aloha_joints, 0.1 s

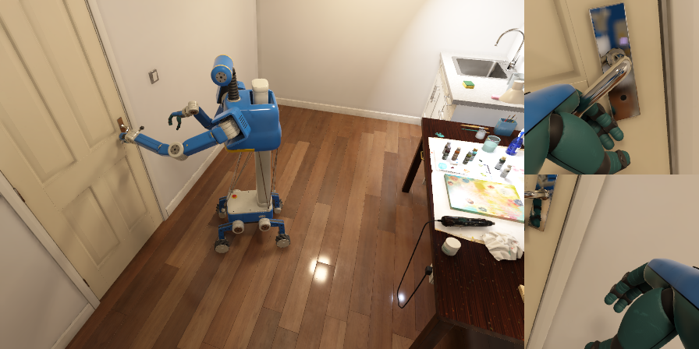R joints 19 17 -21 142 -20 -115 61, 485 -174 198, 40 10 -91, 73 -64 25, 51, tips 15 14 125, 21 79 125, 4 80 125. L joints 64 17 -37 51 68 -40 17, 771 -64 169, 5 -58 -81, -93 27 -24, 13, tips 15 -34 124, 21 -61 125, 4 -61 125. Torso joints 555. Base. Camera 16 1686 1272, -6 -76 -65, -100 9 -2
[1.123, 0.304, -0.648, 0.896, 1.191, -0.703, 0.291, 0.13, 0.015, -0.034, 0.124, 0.021, -0.061, 0.125, 0.004, -0.061, 0.125, 0.329, 0.292, -0.371, 2.486, -0.341, -2.001, 1.062, 0.53, 0.015, 0.014, 0.125, 0.021, 0.079, 0.125, 0.004, 0.080, 0.125, 0.555, 0.000, 0.000, 0.000]

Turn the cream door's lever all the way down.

[1.091, 0.250, -0.606, 0.839, 1.272, -0.672, 0.240, 0.15, 0.015, -0.032, 0.124, 0.021, -0.062, 0.125, 0.004, -0.061, 0.124, 0.329, 0.293, -0.363, 2.482, -0.333, -1.996, 1.061, 0.52, 0.015, 0.014, 0.125, 0.021, 0.079, 0.125, 0.004, 0.080, 0.125, 0.555, 0.000, 0.000, 0.000]
